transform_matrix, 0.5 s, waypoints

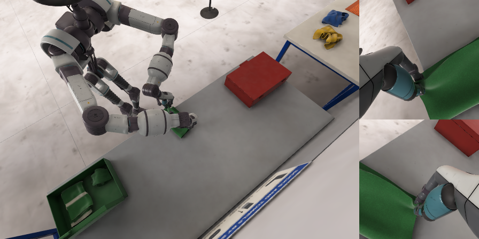R 800 -252 867, -13 -17 -98, 47 86 -21, 0, tips 21 50 153, 28 67 156, 6 54 151. L 595 -142 864, -9 -19 -98, -55 -81 21, 0, tips 23 -51 154, 33 -66 156, 5 -58 153. Base. Camera 966 -697 1988, -20 38 -90, 95 32 -7
right matrix: -0.873 0.470 -0.132 0.800 0.487 0.856 -0.172 -0.252 0.032 -0.214 -0.976 0.867; gripper: 0.000; thumb: 0.021 0.050 0.153; index: 0.028 0.067 0.156; middle: 0.006 0.054 0.151
left matrix: 0.830 -0.551 -0.090 0.595 -0.557 -0.808 -0.191 -0.142 0.033 0.208 -0.978 0.864; gripper: 0.000; thumb: 0.023 -0.051 0.154; index: 0.033 -0.066 0.156; middle: 0.005 -0.058 0.153
base: 0.000 0.000 0.000

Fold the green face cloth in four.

right matrix: -0.874 0.474 -0.107 0.802 0.485 0.867 -0.117 -0.245 0.037 -0.155 -0.987 0.860; thumb: 0.026 0.082 0.139; index: 0.029 0.041 0.144; middle: 0.007 0.050 0.148
left matrix: 0.829 -0.556 -0.060 0.597 -0.559 -0.817 -0.145 -0.137 0.032 0.153 -0.988 0.859; thumb: 0.026 -0.084 0.138; index: 0.028 -0.042 0.145; middle: 0.007 -0.050 0.148
